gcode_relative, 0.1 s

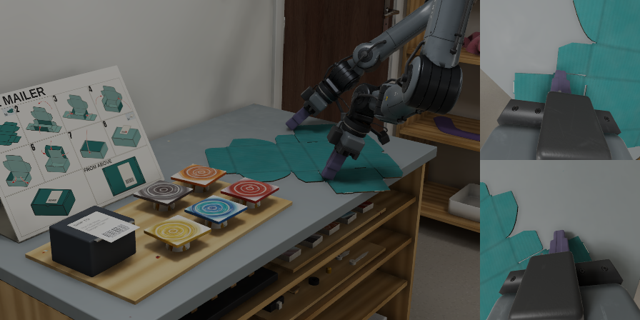R 631 -25 860, 58 39 -71, 49 -87 -8, 0. L 342 225 860, 35 23 -91, 70 -71 10, 0. Base. Camera -554 1672 1548, 59 -72 -36, -77 -63 1

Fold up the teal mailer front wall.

T1 G91 G1 X-11.4 Y-12.0 Z0.6 A-0.5 B1.5 C-1.1 S0.0
T2 G91 G1 X0.5 Y-0.6 Z0.0 A0.0 B-0.1 C-2.3 S0.0
